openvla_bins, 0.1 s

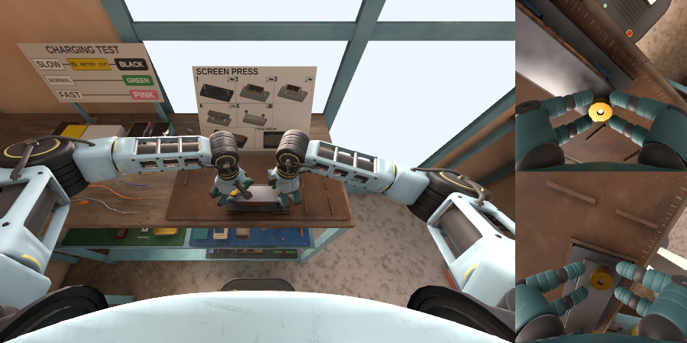R 78 73 614, -1 56 83, 33 78 -53, 34, tips 19 -25 109, 19 25 109, -19 25 109, -19 -25 109. L -78 75 617, 0 56 83, -76 54 -36, 18, tips 19 17 109, 19 -17 109, -19 -19 109, -19 18 109. Base. Head 0 56. Camera 594, 0 -56 -83

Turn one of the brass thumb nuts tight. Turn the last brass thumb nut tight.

130 122 121 130 128 129 95 128 126 130 128 130 130 128 131 130 128 126 130 128 128 128 128 103 90 35 128 128 128 128 128 128 128 128 128 128 128 128 128 128 128 128 128
